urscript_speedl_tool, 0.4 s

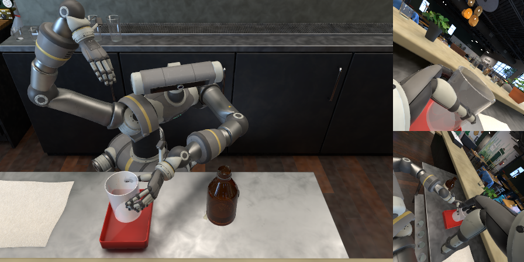R -294 458 866, 0 100 0, 70 0 -71, 81, tips 13 -10 103, 18 89 104, 3 90 105, -11 90 102, -24 88 86. L -203 696 589, -96 16 -25, -24 4 97, 81, tips 12 11 103, 17 -89 104, 3 -84 106, -11 -83 104, -23 -88 85. Camera 838, 0 62 78, 100 0 0

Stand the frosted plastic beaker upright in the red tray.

speedl(in_tool([0.000, 0.000, 0.000, 0.00, 0.00, 0.00]), a=5) # right
rq_move(0) # right
set_thumb([0.000, 0.000, 0.000]) # right
set_index([0.000, 0.000, 0.000]) # right
set_middle([0.000, 0.000, 0.000]) # right
set_ring([0.000, 0.000, 0.000]) # right
set_little([0.000, 0.000, 0.000]) # right
speedl(in_tool([-0.072, 0.007, 0.010, 0.02, 0.01, -0.03]), a=5) # left
rq_move(32) # left
set_thumb([0.000, 0.000, 0.000]) # left
set_index([0.000, 0.000, 0.000]) # left
set_middle([0.000, 0.000, 0.000]) # left
set_ring([0.000, 0.000, 0.000]) # left
set_little([0.000, 0.000, 0.000]) # left
